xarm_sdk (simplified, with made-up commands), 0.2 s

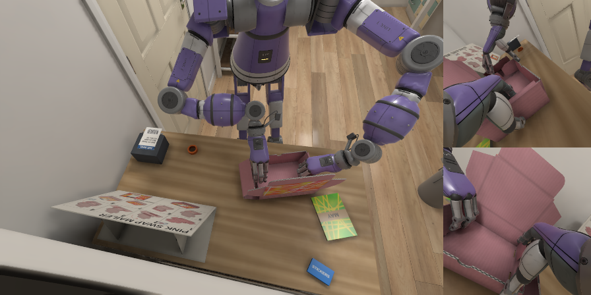R 436 -46 67, 15 1 -99, 99 2 15, 96, tips 15 -13 123, 21 102 125, 4 106 125, -12 107 121. L 451 135 27, -1 -13 -99, 4 99 -14, 26, tips 15 -29 123, 21 -71 125, 4 -70 125, -13 -69 121. Base. Camera 813 -128 828, -53 -8 -84, 1 99 -10
right.set_servo_cartesian([435.9, -45.9, 67.2, 171.4, -0.2, 91.0])
right.set_gripper_position(850)
right.move_thumb(14.9, -13.1, 122.7)
right.move_index(20.6, 102.2, 125.3)
right.move_middle(4.0, 106.4, 125.4)
right.move_ring(-12.5, 106.7, 121.4)
left.set_servo_cartesian([451.2, 135.0, 27.1, -172.2, -0.3, 177.9])
left.set_gripper_position(234)
left.move_thumb(15.0, -29.0, 123.3)
left.move_index(21.4, -71.0, 124.7)
left.move_middle(3.7, -69.9, 124.8)
left.move_ring(-12.9, -68.7, 121.5)
base.move(0.0, 0.0, 0.0)

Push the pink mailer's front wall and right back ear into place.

right.set_servo_cartesian([437.2, -46.3, 68.2, 171.3, -0.2, 90.9])
right.move_thumb(15.0, -11.9, 122.7)
right.move_index(20.7, 105.6, 124.0)
right.move_middle(4.1, 105.9, 125.4)
right.move_ring(-12.4, 106.6, 121.7)
left.set_servo_cartesian([451.2, 134.9, 27.0, -172.2, -0.3, 177.8])
left.set_gripper_position(226)
left.move_thumb(14.9, -28.2, 123.6)
left.move_index(21.4, -71.4, 125.1)
left.move_middle(3.8, -69.0, 124.6)
left.move_ring(-12.9, -68.9, 121.4)
base.move(0.0, 0.1, 0.0)
